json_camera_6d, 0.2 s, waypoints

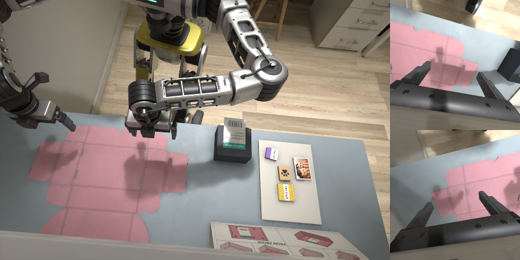R -433 -13 663, -5 40 92, 100 8 2, 109. L -125 12 669, -6 40 92, 100 8 2, 110. Base. Camera 1586, 5 -39 -92
{"right": {"position": [-0.433, -0.013, 0.663], "rotation": [0.063, -0.915, 0.398, 0.997, 0.078, 0.022], "gripper": 0.109}, "left": {"position": [-0.125, 0.012, 0.669], "rotation": [0.064, -0.914, 0.401, 0.996, 0.081, 0.025], "gripper": 0.110}, "base": [0.000, 0.000, 0.000]}

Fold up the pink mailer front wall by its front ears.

{"right": {"position": [-0.427, -0.015, 0.752], "rotation": [0.077, -0.918, 0.389, 0.997, 0.078, -0.012], "gripper": 0.090}, "left": {"position": [-0.133, 0.012, 0.757], "rotation": [0.074, -0.915, 0.397, 0.993, 0.103, 0.051], "gripper": 0.091}, "base": [0.000, 0.000, 0.000]}
